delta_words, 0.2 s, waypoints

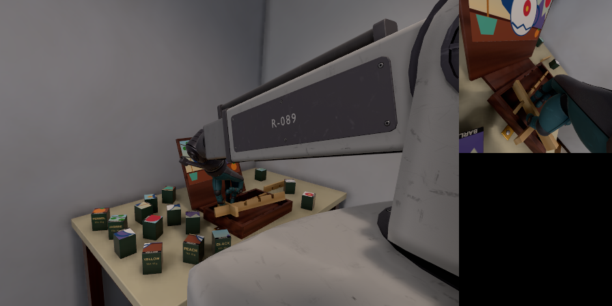R 2 325 735, 9 100 -3, 55 -3 84, 23, tips 14 30 122, 24 69 123, 6 67 123, -8 28 70, -18 31 61. Base. Camera 390, 1 22 98, 100 -4 0

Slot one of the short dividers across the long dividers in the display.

R left 36 up 15 near 24 tipnear 1 ccw 9 tipright 1 close 2t501501500i500498499m500498499r499502505l500501506 B500500500
